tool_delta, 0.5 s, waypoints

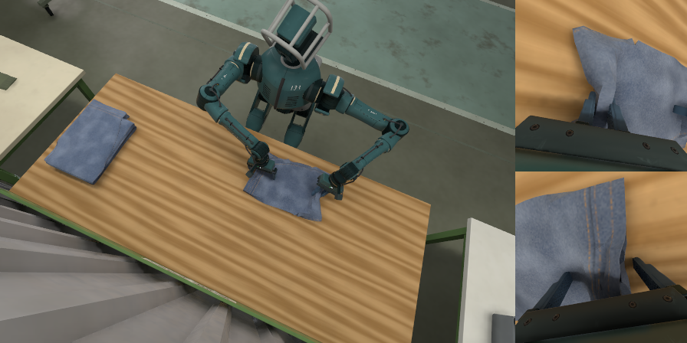R 112 1087 447, 15 99 -7, -91 16 38, 110. L 364 1081 346, -39 90 -20, -88 -29 38, 20. Base. Camera 1112, 7 92 39, 100 -8 0

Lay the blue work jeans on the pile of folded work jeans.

R501497505501500500484 L499500502500500500491
